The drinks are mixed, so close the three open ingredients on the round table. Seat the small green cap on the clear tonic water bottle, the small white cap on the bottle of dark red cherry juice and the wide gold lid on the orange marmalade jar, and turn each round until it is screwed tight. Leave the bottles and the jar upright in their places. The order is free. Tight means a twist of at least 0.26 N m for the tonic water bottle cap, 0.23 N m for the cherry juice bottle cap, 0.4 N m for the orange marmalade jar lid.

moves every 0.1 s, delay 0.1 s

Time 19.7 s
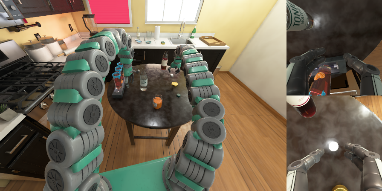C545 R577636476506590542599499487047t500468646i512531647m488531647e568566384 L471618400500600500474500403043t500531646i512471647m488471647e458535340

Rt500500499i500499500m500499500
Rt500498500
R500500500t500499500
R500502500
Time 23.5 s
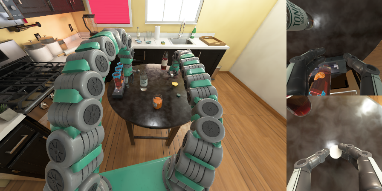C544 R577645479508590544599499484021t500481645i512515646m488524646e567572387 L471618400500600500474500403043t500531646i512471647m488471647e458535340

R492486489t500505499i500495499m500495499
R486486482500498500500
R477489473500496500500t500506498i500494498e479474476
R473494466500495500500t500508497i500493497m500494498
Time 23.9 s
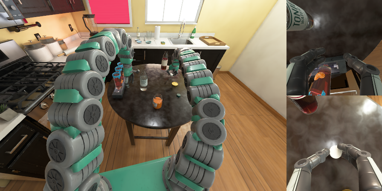C544 R573640474506589544599500487021t500481645i512515647m488524646e564565383 L471618400500600500474500403043t500531646i512471647m488471647e458535340

R471499459499495500500t500509497i500492497m500493498
R466499456499495500500
R464500453498494500500t500509497m500492498
R462501452498494500500i500491497 L500500500
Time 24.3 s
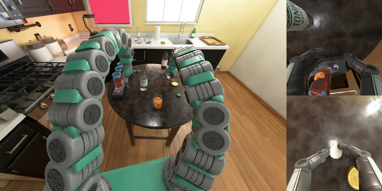C544 R560639457503589546600500494020t500482645i512515647m488524646e550553370 L471618400500600500474500403043t500531646i512471647m488471647e458535340

R462501453498494500500
R462500451498494499500
R462500452498494499500
R462501451498494500500
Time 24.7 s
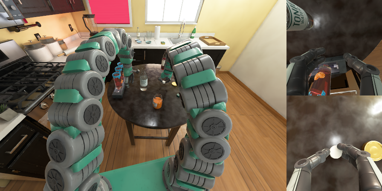C544 R545639437499589546600500503020t500482645i512515647m488524646e536543356 L471618400500600500474500403043t500531646i512471647m488471647e458535340

R462500453499494500500
R463501454498494500500
R467503459498494499500
R472505466498495499500
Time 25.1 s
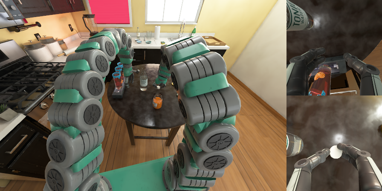C544 R530640418495589545599500511020t500482645i512515647m488524646e528537341 L471618400500600500474500403043t500531646i512471647m488471647e458535340

R480509476
R488511485499498500500
R494513493t500506498i500493497m500494498
R497512498t500505499m500494499
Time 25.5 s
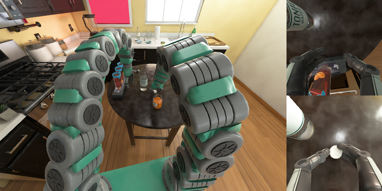C544 R523644408494589544599499515020t500482645i512515647m488524646e523536334 L471618400500600500474500403043t500531646i512471647m488471647e458535340

R499509500
R500507499t500507498i500494498
R499507500t500509497i500494498
R499507500
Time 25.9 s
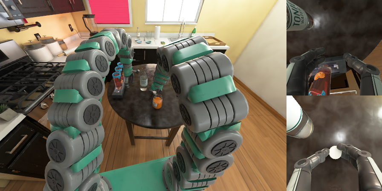C544 R523646408494589545599499515021t500480645i512514645m488523646e524537335 L471618400500600500474500403043t500531646i512471647m488471647e458535340

Rt500504499i500497500m500497500
Rt500499500i500500501m500500499
Rt500498500i500501500m500501500
Rt500498500i500502501m500502500
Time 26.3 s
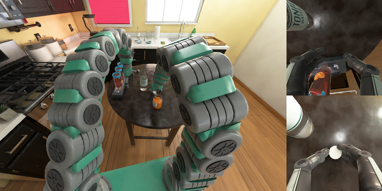C544 R523646408494589545599499515023t500479646i512514645m488523646e523537334 L471618400500600500474500403043t500531646i512471647m488471647e458535340

Rt500498500i500504501m500503500
Rt500497500i500506502m500505500
Rt500492500i500517503m500511501
Ri500520503m500513501
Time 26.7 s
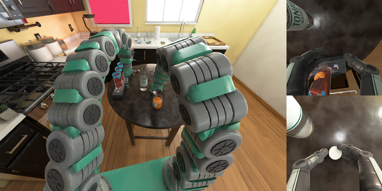C544 R523646408494589545599499515027t500476646i512515643m488525645e523537335 L471618400500600500474500403043t500531646i512471647m488471647e458535340

Ri500522504m500513501
Ri500518503m500511502
Ri500502501m500512503
Ri500495500
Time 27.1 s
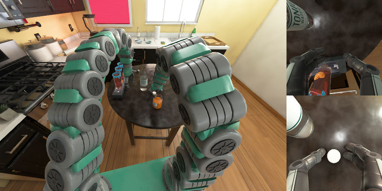C544 R522646408494589544599499515047t500470646i512537647m488530645e523537335 L471618400500600500474500403043t500531646i512471647m488471647e458535340

Ri500493499m500513503
Rm500514503
Rm500515503
R501502500i500499500 L504502498
R501497500m500516503 L509503495
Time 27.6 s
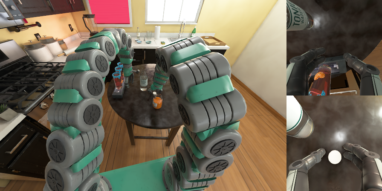C544 R522646408495589544599499515044t500469646i512530647m488531645e523537335 L471618400500600500474500403043t500531646i512471647m488471647e458535340

R502491503m500515502 L518505488
R504483508t500498500i500502500 L528508481
R509480517501499502500m500494499 L538511474
R514481527502499502500t500496500i500504500m500491499 L545514471
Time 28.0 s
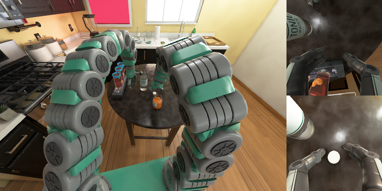C544 R523643410494590544599499515052t500469646i512530647m488546648e523536334 L478620396500600500474500403043t500531646i512471647m488471647e461534337

R519486537503498502500m500490499 L547515474
R523489546504498502500t500497500i500503500 L546515482
R527494551505498502500t500496500i500504500m500499500 L545514499
R528494554505498502500t500498500i500502500m500499500 L542514514
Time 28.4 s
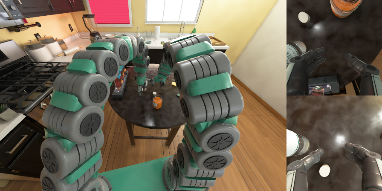C544 R530636424491588546598501517052t500465646i512534647m488536647e531535342 L497626385499600500474500403043t500531646i512471647m488471647e473534331

R527496552505498502500t500495500i500505500m500503500 L537515528
R526496550506498503500 L533515536
R526495550508497503500t500496500i500504500m500504500 L530514539500500499500
R527497552510496504500t500496500i500504500m500504500 L528512538
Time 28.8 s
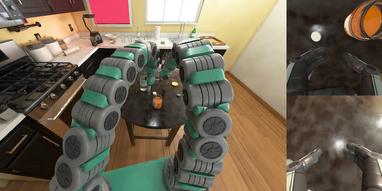C544 R541634445487585551598503520060t500461646i512538647m488538647e544541357 L513632395499600499474499403043t500531646i512471647m488471647e487545341

R526495552512494505500t500496500i500504500m500505500 L522511531
R525498547514494506500t500496500i500504500 L516509522
R523496543516494506500t500496500i500504500m500504500 L508505513
R520500538515495505500i500504500m500503500 L503501506
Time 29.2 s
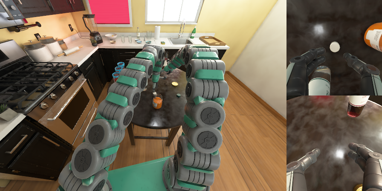C544 R551631466478576561596506528069t500457646i512542647m488542647e562549368 L522636407500600499474499403043t500531646i512471647m488471647e495559352

R519498536515495505500t500496500i500504500m500504500
R517499533515495504500
R517501531515496504500t500497500i500503500m500504500
R515499530515496504500t500498500
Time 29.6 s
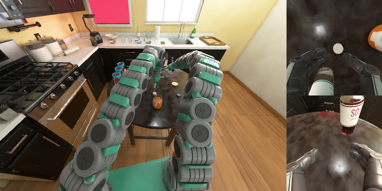C544 R559630481467562572593506537077t500452646i512546647m488546647e575562374 L523636409500600500474500403043t500531646i512471647m488471647e496561352

R516501531515497504500t500497500i500503500m500503500
R516500532515497504500
R515500529514497504500t500497500i500503500m500502500e502546518
R511499523512498503500i500502500
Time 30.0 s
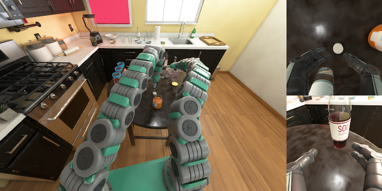C544 R566629494460546580590504543083t500449646i512549647m488549647e578579380 L523636409500600500474500403043t500531646i512471647m488471647e496561352

R508499515508499502500t500499500
hold
hold
R498500501
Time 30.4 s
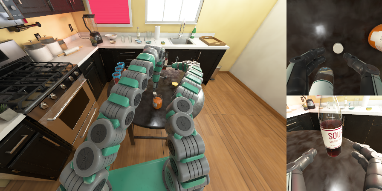C544 R570629501457536583589501546085t500448646i512551647m488550647e579590385 L523636409500600500474500403043t500531646i512471647m488471647e496561352

hold
R498500501501500500500
R497500503 L500501497
R493501507501501500500i500499500 L499503494
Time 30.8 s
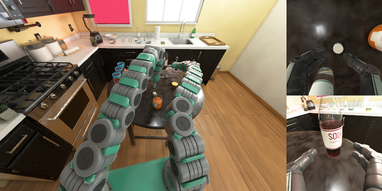C544 R569629501457535583589501546085t500448646i512551647m488550647e578590385 L523636409500600500474500403043t500531646i512471647m488471647e496561352

R490503512501501500500 L499506492
R487505517t500501500 L499509494
R488507522501501500500t500507500i500496500m500496500 L500515494
R486507523t500503500i500497500m500497500 L500518497
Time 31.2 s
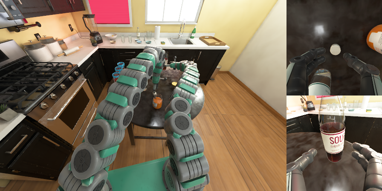C544 R566629506458534584589501545085t500448646i512550647m488550647e575594388 L523639406500600500474500403043t500531646i512471647m488471647e495559350

R489505522t500508500i500494500m500495500 L500517499500501500500
R490507518t500498500i500499500m500500499 L499516500
R494503512t500501500i500497500m500498500 L500512500
R496502507t500498500i500501500m500501500 L500507500
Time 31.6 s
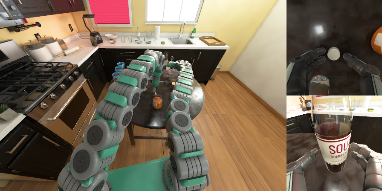C544 R560632515458534584589500545075t500454646i512546647m488546647e572602395 L523646405500600500473500404043t500531646i512471647m488471647e495561351

hold
Li500499500m500499500
Ri500501500
Rt500504500i500495500m500496500 Lt500495500i500504500m500504500
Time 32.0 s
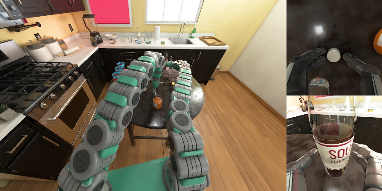C544 R559633516458533584590500544077t500453646i512546647m488547647e572605397 L523647405500600500473500404042t500530646i512471646m488471646e495561351

hold
Rt500504500i500495500m500495500 Lt500495500i500505500m500505500
Rt500504500i500495500m500495500 Lt500495500i500505500m500505500
Rt500504500i500495500m500495500 Lt500495500i500505500m500505500
